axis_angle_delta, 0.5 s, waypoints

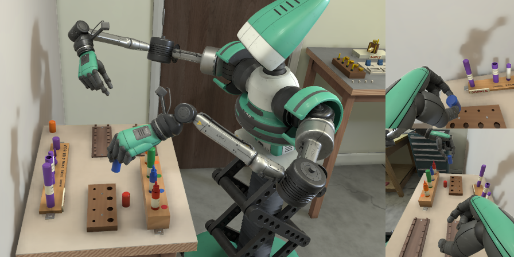R 530 -270 186, -48 31 -82, 53 85 0, 21, tips 15 22 124, 15 72 126, 7 43 74, -10 40 66, -22 39 60. L 633 116 178, 25 -33 -91, -97 -5 -24, 9, tips 15 -31 124, 15 -63 125, 7 -45 62, -10 -42 56, -22 -41 51. Base. Camera 956 1001 843, -45 -73 -51, -88 47 9

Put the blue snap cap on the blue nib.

right position: 0.0 0.0 0.0; gripper: 2.1; thumb: 0.0 0.0 0.0; index: 0.0 0.1 -0.1; middle: 0.0 0.0 0.0; ring: 0.0 0.0 -0.1; little: 0.0 0.0 0.0
left position: -9.4 0.8 0.8; rotation: 0.05 0.12 -0.99 5.0; gripper: 0.0; thumb: 0.1 -0.9 -0.3; index: 0.1 1.0 -0.3; middle: 0.0 0.0 0.0; ring: 0.0 0.0 0.0; little: 0.1 0.1 0.1
base: 0.0 0.0 0.0
